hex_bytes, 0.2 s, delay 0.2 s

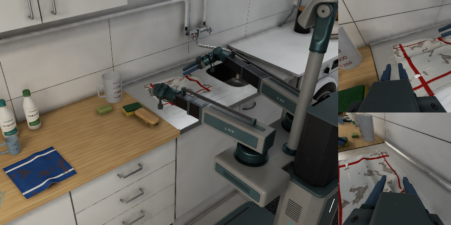R 101 1004 1969, -86 52 2, 2 -1 100, 48. L -85 999 1713, -26 50 83, 96 0 30, 20. Camera 1073, 0 55 83, 100 0 0

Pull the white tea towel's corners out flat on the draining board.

7B86448147F27967F1669800800800800800800BF3
